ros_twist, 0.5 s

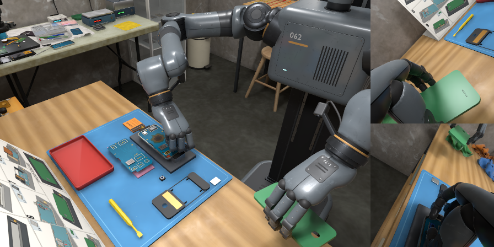R 524 -176 832, -2 -3 -100, 27 96 -4, 4, tips 17 32 108, 25 61 109, 6 44 75, -13 40 66. L 570 164 911, -1 1 -100, -94 34 1, 67, tips 17 -6 124, 27 -90 125, 6 -90 125, -16 -90 121. Camera 933 226 1355, -58 -54 -61, -67 74 -1

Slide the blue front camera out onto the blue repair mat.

right_twist: {linear: {x: 0.000, y: 0.000, z: 0.000}, angular: {x: 0.00, y: 0.00, z: 0.00}}
right_gripper: {position: 0.000}
right_thumb: {thumb_x: 0.000, thumb_y: 0.013, thumb_z: 0.000}
right_index: {index_x: -0.002, index_y: -0.014, index_z: 0.000}
right_middle: {middle_x: 0.000, middle_y: 0.000, middle_z: 0.000}
right_ring: {ring_x: 0.000, ring_y: 0.000, ring_z: 0.000}
left_twist: {linear: {x: 0.000, y: 0.000, z: 0.000}, angular: {x: 0.00, y: 0.00, z: 0.00}}
left_gripper: {position: 0.052}
left_thumb: {thumb_x: 0.000, thumb_y: 0.000, thumb_z: 0.000}
left_index: {index_x: 0.000, index_y: 0.000, index_z: 0.000}
left_middle: {middle_x: 0.000, middle_y: 0.000, middle_z: 0.000}
left_ring: {ring_x: 0.000, ring_y: 0.000, ring_z: 0.000}
